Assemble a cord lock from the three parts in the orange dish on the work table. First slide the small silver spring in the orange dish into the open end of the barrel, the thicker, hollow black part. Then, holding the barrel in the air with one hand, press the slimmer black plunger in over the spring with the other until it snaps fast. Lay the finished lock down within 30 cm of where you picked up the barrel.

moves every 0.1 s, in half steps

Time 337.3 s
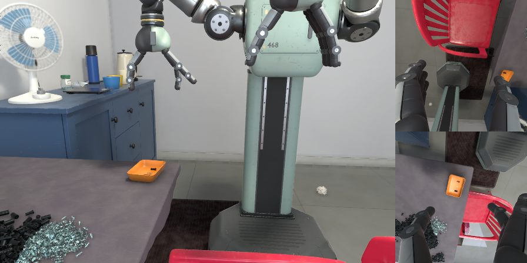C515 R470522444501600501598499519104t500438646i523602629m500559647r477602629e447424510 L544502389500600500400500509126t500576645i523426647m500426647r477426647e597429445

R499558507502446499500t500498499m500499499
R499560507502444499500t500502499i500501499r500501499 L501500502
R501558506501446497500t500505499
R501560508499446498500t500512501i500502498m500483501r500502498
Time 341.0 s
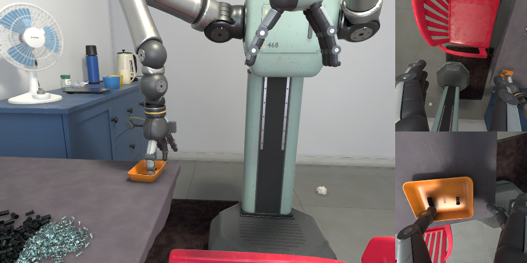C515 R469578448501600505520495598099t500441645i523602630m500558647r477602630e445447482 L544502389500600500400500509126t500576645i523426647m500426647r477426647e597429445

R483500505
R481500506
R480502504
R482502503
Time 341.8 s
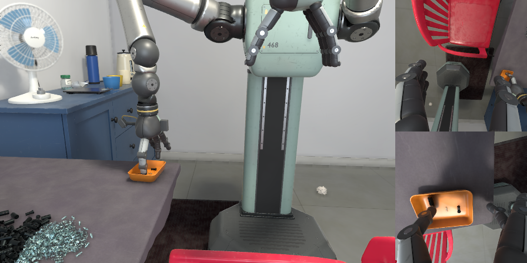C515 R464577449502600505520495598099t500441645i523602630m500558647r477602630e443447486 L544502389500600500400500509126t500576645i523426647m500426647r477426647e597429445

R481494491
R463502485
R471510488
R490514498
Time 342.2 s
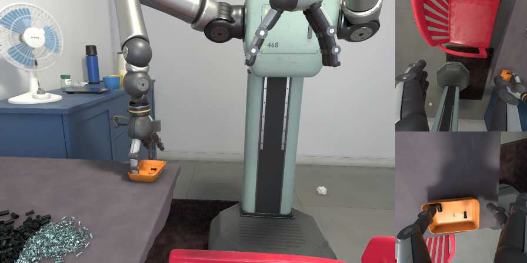C515 R459578447502600505520495598099t500441645i523602630m500558647r477602630e442447486 L544502389500600500400500509126t500576645i523426647m500426647r477426647e597429445

R499510503
R502504504
R502502510
R503500516
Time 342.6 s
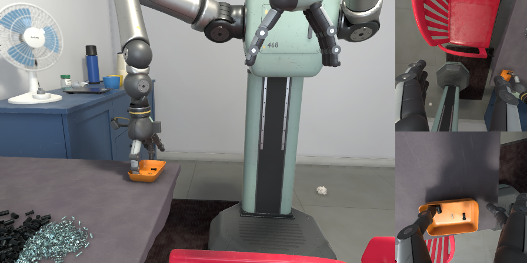C515 R459578448502600505520495598099t500441645i523602630m500558647r477602630e442447487 L544502389500600500400500509126t500576645i523426647m500426647r477426647e597429445

R502500521
R502502519
R503502518
R503500518
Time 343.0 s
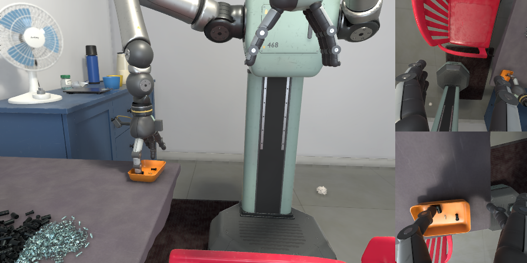C515 R460578452502600505520495598099t500441645i523602630m500558647r477602630e441447490 L544501389500600500400500509126t500576645i523426647m500426647r477426647e597429445

R501500513
R501500506
R499496503
R498488501
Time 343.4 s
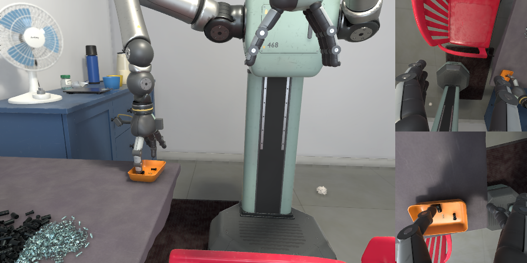C515 R460577453502600505520495598099t500441645i523602630m500558647r477602630e440447491 L544502389500600500400500509126t500576645i523426647m500426647r477426647e597429445

R499486503
R501484502
R500478500501508502500
R498472496499522503500
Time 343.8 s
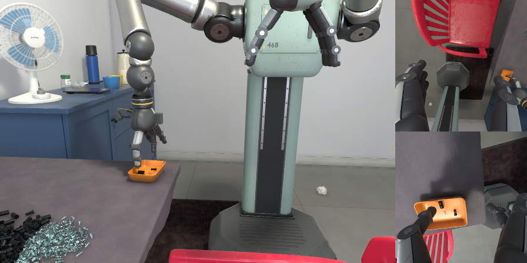C515 R460573453501600505524495597099t500441645i523602630m500558647r477602630e441445493 L544502389500600500400500509126t500576645i523426647m500426647r477426647e597429445

R499478492497550503500
R500488485494578502500
R500496480494598502500
R500500478494608502500
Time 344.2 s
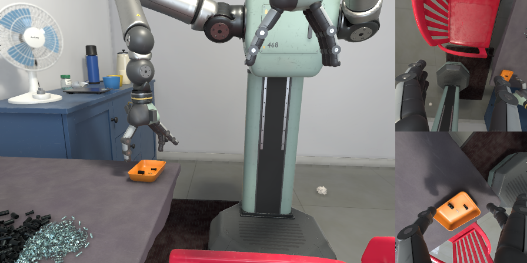C515 R460570449501600501576499565099t500441645i523602630m500558647r477602630e439446498 L544501389500600500400500509126t500576645i523426647m500426647r477426647e597429445

R500502478494612501500
R499502477493616499500
R500502478492616497500
R501500478492614497500
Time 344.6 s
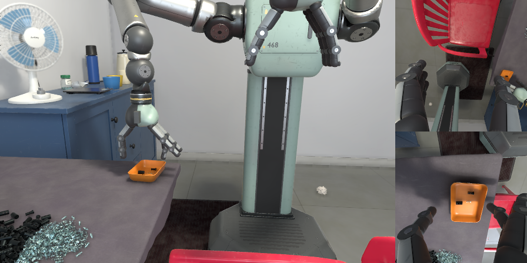C515 R460570444500600496599500483099t500441645i523602630m500558647r477602630e437452499 L544502389500600500400500509126t500576645i523426647m500426647r477426647e597429445

R501500476493616494500
R499502477492616492500
R500502478492614492500
R501500478492612491500
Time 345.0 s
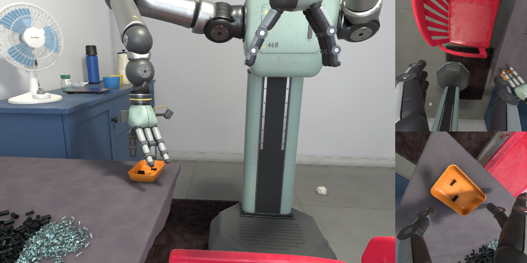C515 R459570438499600491551493414099t500441645i523602630m500558647r477602630e436455499 L544502389500600500400500509126t500576645i523426647m500426647r477426647e597429445

R502500480491608489500
R500502480491602489500
R500502485492578492500
R501502491496550495500
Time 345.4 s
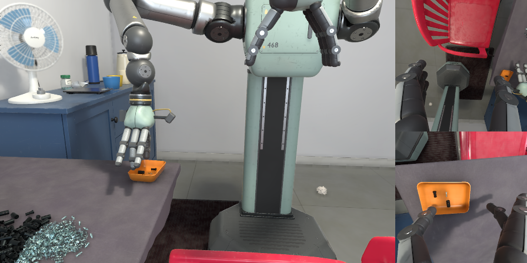C515 R459570434497599487486487402099t500441645i523602630m500558647r477602630e435457499 L544502389500600500400500509126t500576645i523426647m500426647r477426647e597429445

R501502497498524496500
hold
hold
R497524503
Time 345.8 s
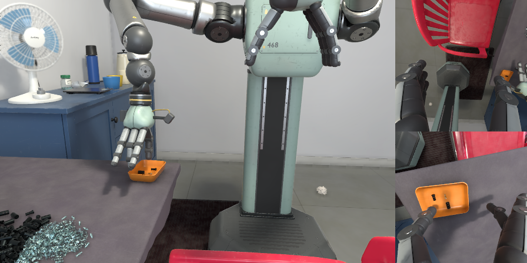C515 R459570434498599486480486403099t500441645i523602630m500558647r477602630e435458499 L544501389500600500400500509126t500576645i523426647m500426647r477426647e597429445

R495544504498500501500
R497538503
R498522501
R501510502
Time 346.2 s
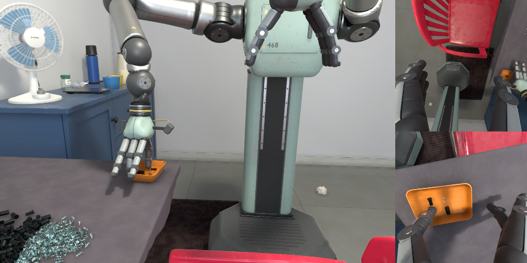C515 R459577434497599486479486403099t500441645i523602630m500558647r477602630e436459496 L544502389500600500400500509126t500576645i523426647m500426647r477426647e597429445

R504502500
R509500501
R513502499
R516502497
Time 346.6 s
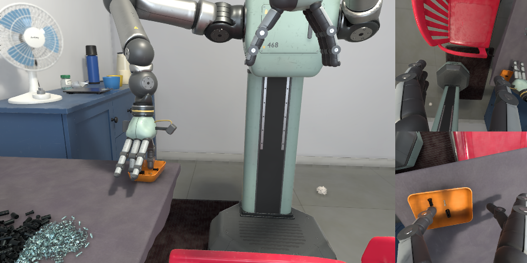C515 R461577434497599486479486403099t500441645i523602630m500558647r477602630e436459495 L544501389500600500400500509126t500576645i523426647m500426647r477426647e597429445

R514500498
R511500500
R505500502
R501494502
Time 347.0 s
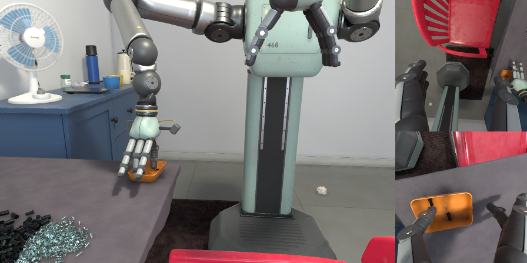C515 R463576433497599486479486403099t500441645i523602630m500558647r477601630e437458493 L544502389500600500400500509126t500576645i523426647m500426647r477426647e597429445

R502490504
R515494511
R527504517
R520510511
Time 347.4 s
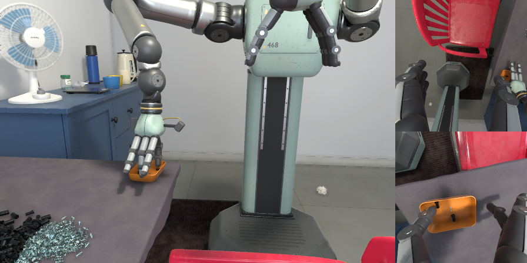C515 R466576436497599486480486403099t500441645i523602630m500558647r477601630e437458493 L544501389500600500400500509126t500576645i523426647m500426647r477426647e597429445

R509514505
R500510500
R498504496
R499502492
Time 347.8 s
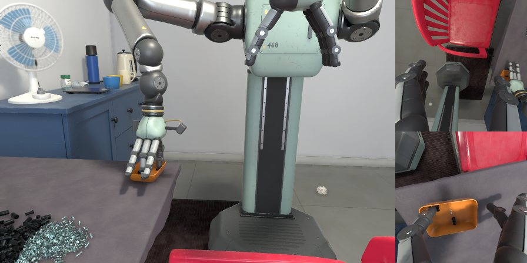C515 R467577435497599486479486403099t500441645i523602630m500558647r477602630e437458492 L544502389500600500400500509126t500576645i523426647m500426647r477426647e597429445

R499502487
R497500484
R497500482e511488480
R497500482e511484480
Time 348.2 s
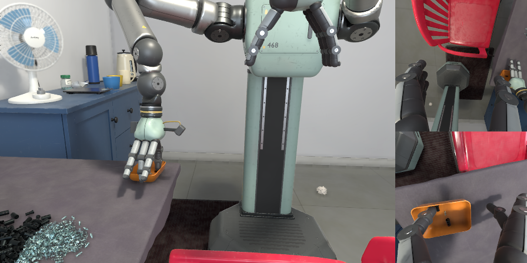C515 R466577431497599486479486403099t500441645i523602630m500558647r477601630e439457488 L544502389500600500400500509126t500576645i523426647m500426647r477426647e597429445

R497500482e510484483
R496502484e510488483
R498502486
R498502490
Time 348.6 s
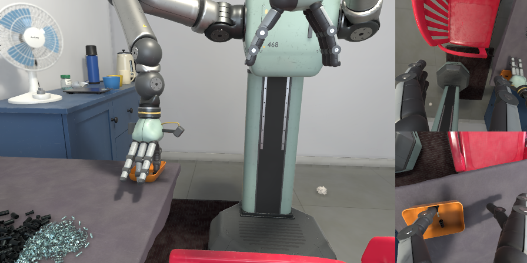C515 R465577427497599486479486403099t500441645i523602630m500558647r477602630e441454484 L544502389500600500400500509126t500576645i523426647m500426647r477426647e597428445

R498500494
R498494501
R500488504t500502500m500498500
R500486504t500506500m500495500
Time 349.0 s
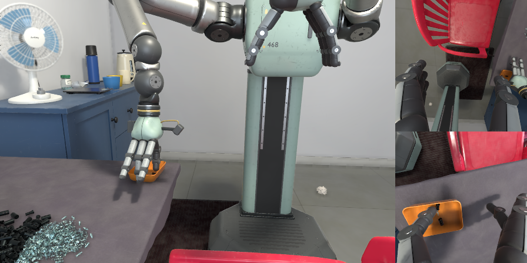C515 R465575427497599486479486403098t500442645i523602630m500557647r477602630e441454485 L544502389500600500400500509126t500576645i523426647m500426647r477426647e597428445

R499482503t500509500m500491500
R498478505t500511500m500489500
R496476510m500489498
R488484523t500506500m500489493
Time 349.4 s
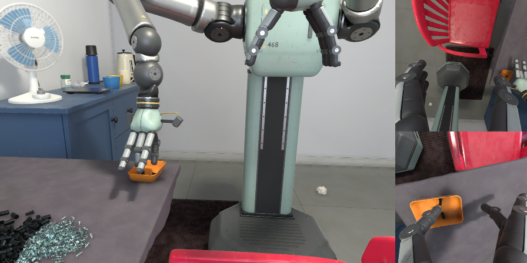C515 R465570429497599486479485403075t500451645i523602630m500545646r477602630e440452488 L544502389500600500400500509126t500576645i523426647m500426647r477426647e597428445

R483492531t500505498m500489489
R485500530t500506495m500489486
R489502520t500507492m500490490
R494502511t500508490m500490495
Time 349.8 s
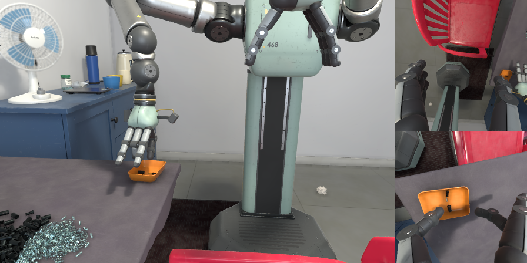C515 R462569434497599486479486403054t500459640i523602630m500531631r477602630e437454496 L544501389500600500400500509126t500576645i523426647m500426647r477426647e597428445

Rt500509488m500490499
Rt500510491m500489500
Rt500508494m500489499
Rt500506498m500494500
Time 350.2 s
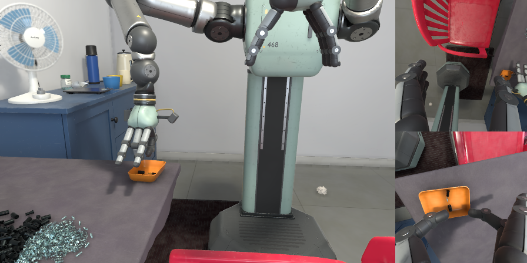C515 R462569434497599486480486403031t500470629i523602630m500518631r477602630e437454497 L544502389500600500400500509126t500576645i523426647m500426647r477426647e597429445

Rt500505500m500494500
Rt500505501m500496500 Li500499500r500499500
Rt500507501 Li500494497r500494497
Rt500510500 Li500484492r500484492
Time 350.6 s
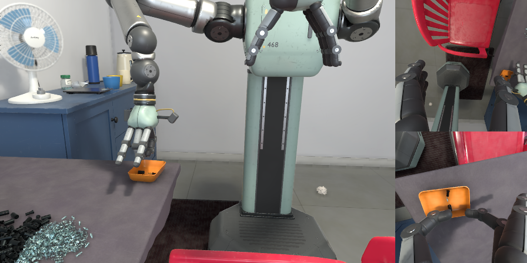C515 R462569434497599486479486403020t500476629i523602630m500514631r477602630e437454497 L544502389500600500400500509126t500576645i523423645m500426647r477423645e597429445

Rt500505500 Li500480488r500480488
Rt500501498i500499500m500496498r500499500 Li500482489r500482489
Rt500500499i500497502r500497502 Li500487491r500487491
Ri500497503r500497503 Li500492494r500492494
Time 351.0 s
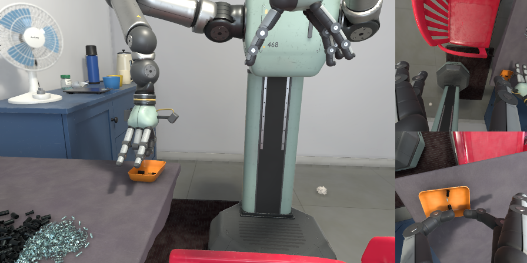C515 R462569434497599486479486403014t500479628i523597634m500511629r477597634e437454497 L544501389500600500400500509126t500576645i523402633m500426647r477402633e597428445

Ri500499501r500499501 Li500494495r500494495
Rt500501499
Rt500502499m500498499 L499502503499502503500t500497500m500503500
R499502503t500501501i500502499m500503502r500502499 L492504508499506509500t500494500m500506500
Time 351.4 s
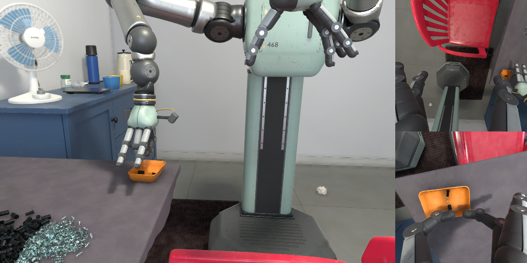C515 R462569434497599486479486403011t500480628i523597634m500510629r477597634e437454497 L543502389498600499401498510126t500574645i523398629m500428647r477398629e598428444

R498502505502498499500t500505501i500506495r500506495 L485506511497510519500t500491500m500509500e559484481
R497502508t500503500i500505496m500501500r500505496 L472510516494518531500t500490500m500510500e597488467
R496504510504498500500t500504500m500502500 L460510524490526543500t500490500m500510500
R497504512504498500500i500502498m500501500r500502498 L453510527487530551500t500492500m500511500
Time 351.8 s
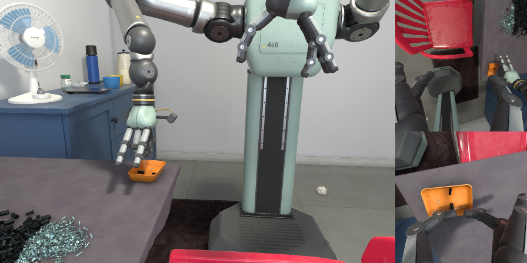C515 R461570436498599488481488403011t500484629i523602630m500512630r477602630e437454497 L536504393473596497407475526105t500563646i523398629m500440647r477398629e617427437

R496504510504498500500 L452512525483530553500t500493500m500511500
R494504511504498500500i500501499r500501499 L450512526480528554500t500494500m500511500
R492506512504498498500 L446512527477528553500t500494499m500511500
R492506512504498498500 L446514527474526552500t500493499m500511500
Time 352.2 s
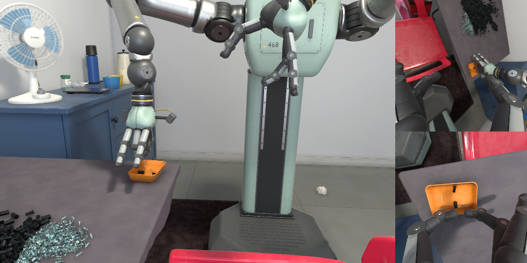C515 R460570438499600491482491402010t500485629i523602629m500513630r477602629e436454498 L524506398437577493431448550085t500556645i523398629m500453647r477398629e639439429

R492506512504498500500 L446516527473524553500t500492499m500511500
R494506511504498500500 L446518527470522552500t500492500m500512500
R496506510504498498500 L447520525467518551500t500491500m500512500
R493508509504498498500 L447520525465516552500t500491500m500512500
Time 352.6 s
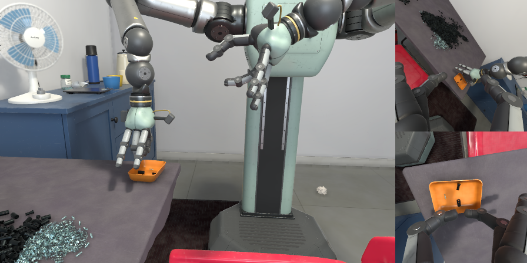C515 R459571440499600495484494401010t500485629i523602629m500513630r477602629e436454498 L512508404412546491462442572063t500547645i523398629m500467647r477398629e648457424

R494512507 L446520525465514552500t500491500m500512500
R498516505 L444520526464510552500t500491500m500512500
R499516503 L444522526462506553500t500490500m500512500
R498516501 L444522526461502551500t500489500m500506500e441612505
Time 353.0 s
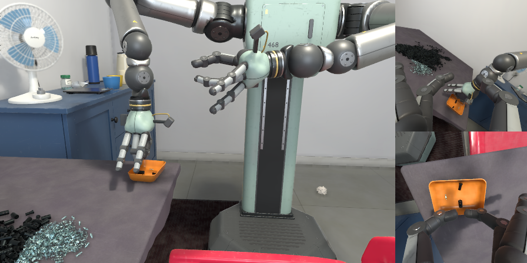C515 R459574441499600495484495401010t500485629i523602629m500513630r477602629e436455497 L500511409401506490489454588040t500537645i523398629m500480647r477398629e645481422

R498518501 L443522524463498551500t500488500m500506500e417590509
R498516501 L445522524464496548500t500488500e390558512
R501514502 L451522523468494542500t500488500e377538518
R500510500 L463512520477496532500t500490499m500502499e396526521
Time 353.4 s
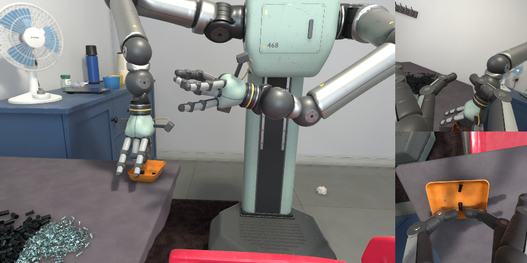C515 R459577441499600495484495401010t500485629i523602629m500513630r477602629e437456495 L489514413405471490498475597023t500524645i523398629m500484647r477398629e624495425

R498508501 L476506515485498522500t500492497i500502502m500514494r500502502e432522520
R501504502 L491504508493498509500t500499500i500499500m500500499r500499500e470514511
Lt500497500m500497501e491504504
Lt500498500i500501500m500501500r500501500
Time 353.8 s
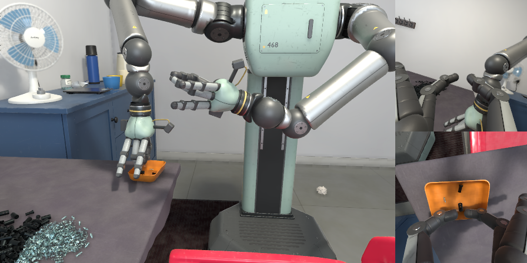C515 R459577441499600495484495401010t500485629i523602629m500513630r477602629e437456494 L488514414407465491498479598016t500520644i523398629m500487646r477398630e615499428

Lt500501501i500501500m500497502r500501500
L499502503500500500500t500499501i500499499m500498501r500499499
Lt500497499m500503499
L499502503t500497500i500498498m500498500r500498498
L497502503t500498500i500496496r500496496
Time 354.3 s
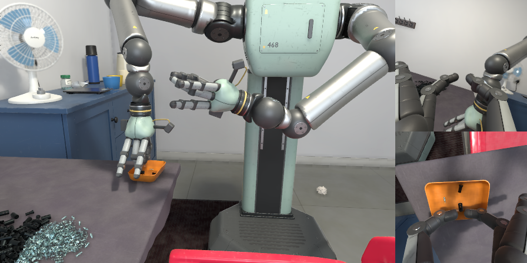C515 R459577441499600495484495401010t500485629i523602629m500513630r477602629e437456494 L488514415407464491498479598012t500518644i523401632m500488645r477401632e615499428

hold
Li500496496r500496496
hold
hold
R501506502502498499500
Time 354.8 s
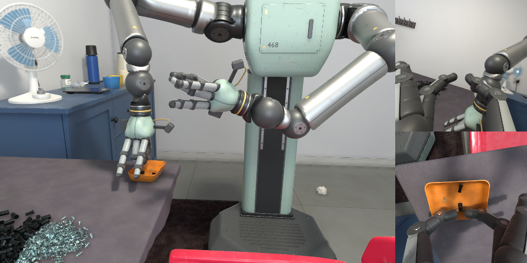C515 R459577441499600495484495401010t500485629i523602629m500513630r477602629e437456494 L487514415407465491498479598015t500517645i523402633m500485646r477402633e615499428

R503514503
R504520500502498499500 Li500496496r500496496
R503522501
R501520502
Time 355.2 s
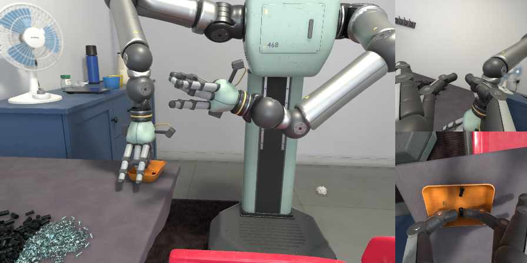C515 R459581441500600497486497401010t500485629i523602629m500513630r477602629e438457491 L487514415407465491498479598015t500517645i523402633m500485646r477402633e615499428

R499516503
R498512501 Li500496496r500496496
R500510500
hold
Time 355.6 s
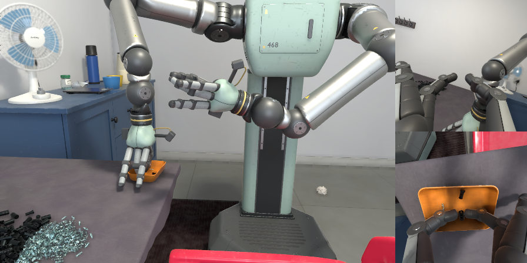C515 R459583441500600497485497401010t500485629i523602629m500513630r477602629e438458490 L487514415407465491498479598015t500517645i523402633m500485646r477402633e615499428

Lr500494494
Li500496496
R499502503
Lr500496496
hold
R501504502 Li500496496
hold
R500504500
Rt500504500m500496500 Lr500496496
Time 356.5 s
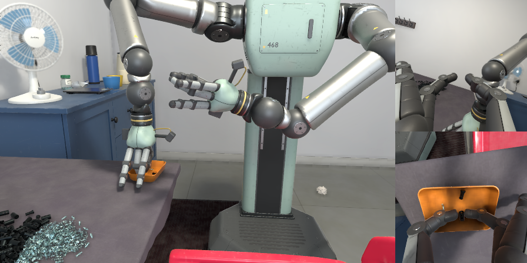C515 R459584441500600497485497401010t500485628i523602629m500513630r477602629e438458489 L487514415407465491498479598015t500517645i523403634m500485646r477402633e615499428

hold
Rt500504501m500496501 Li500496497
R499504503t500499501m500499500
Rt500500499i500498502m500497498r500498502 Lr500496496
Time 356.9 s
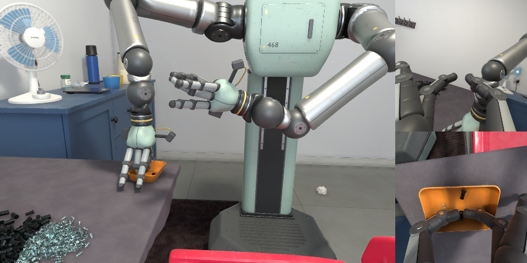C515 R459584441500600497485497401005t500488629i523602629m500511631r477602629e438458489 L487514415407464491498479598015t500517645i523401633m500485646r477402633e615499428

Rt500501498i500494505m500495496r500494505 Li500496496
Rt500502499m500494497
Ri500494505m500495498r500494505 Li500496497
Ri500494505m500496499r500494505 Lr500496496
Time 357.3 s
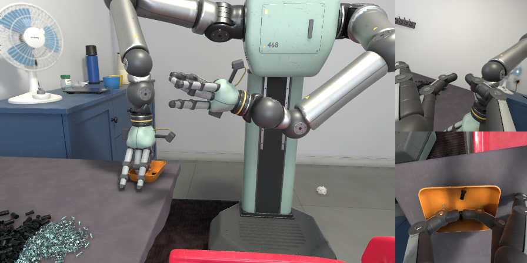C515 R459584441500600497485497401003t500488628i523597634m500509630r477597634e438458489 L487514415407465491498479598015t500517645i523401632m500485646r477402633e615499428

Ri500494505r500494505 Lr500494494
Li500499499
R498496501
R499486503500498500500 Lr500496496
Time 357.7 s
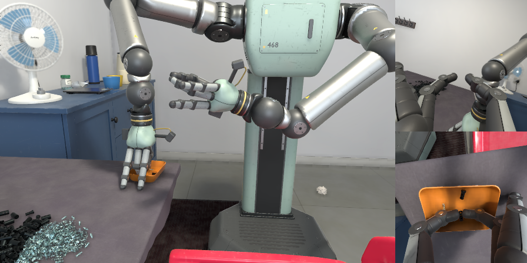C515 R459583441499600497485497401004t500488628i523591638m500509630r477592638e438458490 L487514415407465491498479598015t500517645i523397629m500485646r477401632e615499428

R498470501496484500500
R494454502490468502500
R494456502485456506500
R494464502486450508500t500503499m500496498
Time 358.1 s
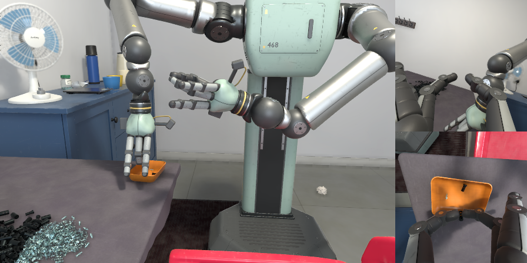C515 R459575441499599490507490401004t500488628i523591639m500509630r477591639e435456500 L487514415407464491498479598015t500517645i523398629m500485646r477402633e615499428

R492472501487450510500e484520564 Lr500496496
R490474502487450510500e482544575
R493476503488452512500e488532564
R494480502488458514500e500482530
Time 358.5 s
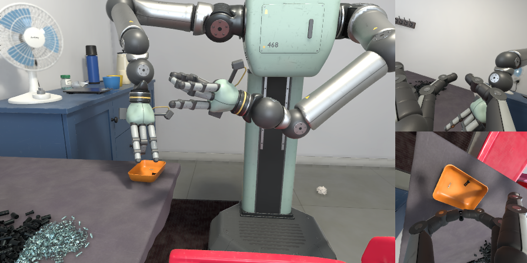C515 R458569441498598479544482412003t500488628i523591639m500509630r477591639e432463515 L487514415407465491498479598015t500517645i523398629m500485646r477402633e615499428

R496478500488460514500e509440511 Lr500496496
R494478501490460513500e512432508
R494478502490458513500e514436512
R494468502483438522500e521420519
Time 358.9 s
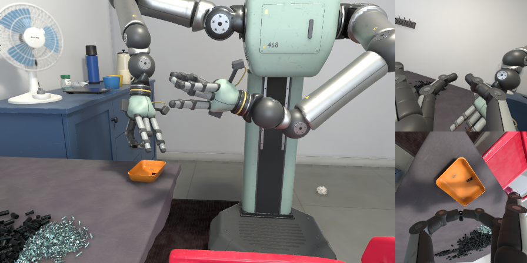C515 R457564441497595471571482432003t500488628i523591639m500509630r477591639e434451517 L487514415407464491498479598015t500517645i523398629m500485646r477402633e615499428

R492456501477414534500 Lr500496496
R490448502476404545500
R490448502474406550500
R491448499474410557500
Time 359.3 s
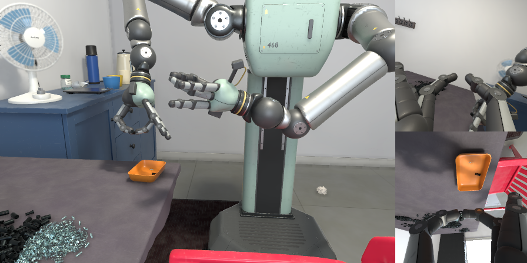C515 R456553440495587451600503495003t500488628i523591639m500509630r477591639e441434524 L487514415407464491498479598015t500517645i523398629m500485646r477402633e615499428

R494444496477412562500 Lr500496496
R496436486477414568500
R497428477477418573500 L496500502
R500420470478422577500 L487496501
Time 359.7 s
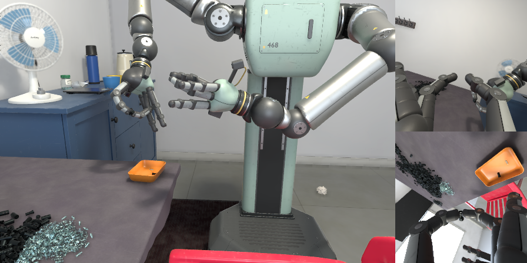C515 R455538437492573432570552548003t500488628i523591639m500509630r477591639e447426532 L487514415407464491498479598015t500517645i523398629m500485646r477403634e614499428

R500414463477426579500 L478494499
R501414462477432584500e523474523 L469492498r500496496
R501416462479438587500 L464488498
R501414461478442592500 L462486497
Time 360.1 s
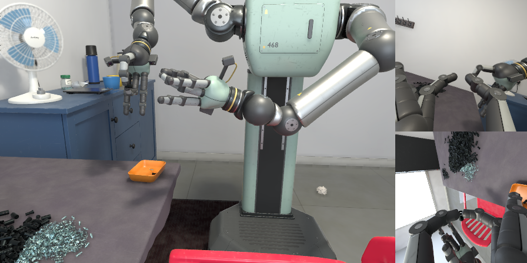C515 R455519428491555417497583556003t500488628i523591639m500509630r477591639e451421536 L481511414407464491499479598015t500517645i523398629m500485646r477403634e610499430

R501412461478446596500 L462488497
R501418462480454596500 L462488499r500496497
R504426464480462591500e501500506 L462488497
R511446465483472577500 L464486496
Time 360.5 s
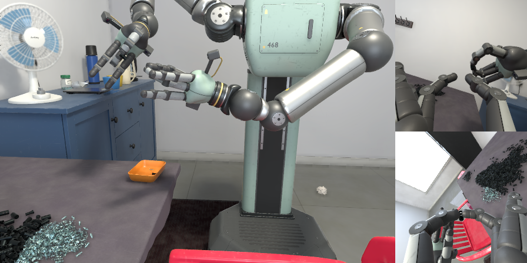C515 R455500419490535407426560531003t500488628i523591639m500509630r477591639e452420539 L473508413407464491499479598015t500517645i523398629m500485646r477402633e603499432

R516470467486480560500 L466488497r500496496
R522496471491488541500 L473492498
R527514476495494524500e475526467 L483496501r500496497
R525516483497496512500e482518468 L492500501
